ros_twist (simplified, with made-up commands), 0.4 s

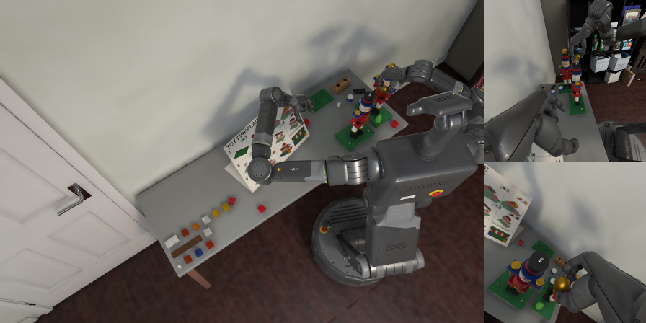R 435 -75 364, 0 -1 -100, 89 46 0, 23, tips 15 26 124, 24 64 126, 6 63 125, -10 43 56, -22 42 51. L 351 297 380, -39 -32 -86, -64 77 0, 39, tips 15 -9 124, 15 -84 125, 6 -43 74, -10 -40 66, -22 -39 60. Base. Camera -483 598 1684, 46 0 -89, -15 -99 -8

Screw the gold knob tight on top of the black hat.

right_twist: {linear: {x: 0.006, y: 0.088, z: 0.051}, angular: {x: 0.01, y: 0.00, z: 0.14}}
right_gripper: {position: 0.008}
right_thumb: {thumb_x: 0.000, thumb_y: 0.000, thumb_z: 0.000}
right_index: {index_x: 0.000, index_y: 0.000, index_z: 0.000}
right_middle: {middle_x: 0.000, middle_y: 0.000, middle_z: 0.000}
right_ring: {ring_x: 0.000, ring_y: 0.000, ring_z: 0.000}
right_little: {little_x: 0.000, little_y: 0.000, little_z: 0.000}
left_twist: {linear: {x: 0.000, y: 0.000, z: 0.000}, angular: {x: 0.00, y: 0.00, z: 0.00}}
left_gripper: {position: 0.039}
left_thumb: {thumb_x: 0.000, thumb_y: 0.000, thumb_z: 0.000}
left_index: {index_x: 0.000, index_y: 0.000, index_z: 0.000}
left_middle: {middle_x: 0.000, middle_y: 0.000, middle_z: 0.000}
left_ring: {ring_x: 0.000, ring_y: 0.000, ring_z: 0.000}
left_little: {little_x: 0.000, little_y: 0.000, little_z: 0.000}
cmd_vel: {linear: {x: 0.000, y: 0.000}, angular: {z: 0.000}}
